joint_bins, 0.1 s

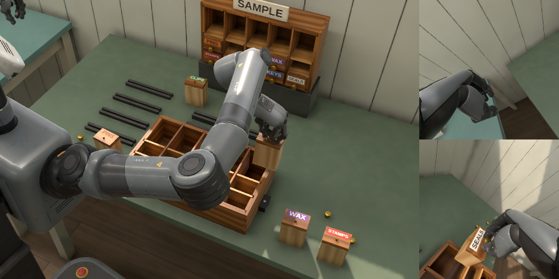R joints 121 102 -112 103 -106 97 -85, 494 -448 263, 1 0 -100, 19 -98 1, 7, tips 17 35 123, 25 60 125, 6 58 124, -14 43 56. L joints 132 130 -123 116 80 -66 27, 480 537 265, 0 0 -100, -97 -26 0, 20, tips 17 -29 124, 25 -65 125, 6 -65 124, -13 -40 66. Torso joints 613. Base. Camera -298 -806 1164, 56 39 -73, 57 -82 0

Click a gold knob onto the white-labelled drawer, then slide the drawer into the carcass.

129 143 132 145 126 137 130 0 128 128 128 128 128 128 128 128 128 128 128 128 128 128 128 128 128 128 128 54 128 128 128 128 128 128 128 128 128 128 128 128 128 128 128 128
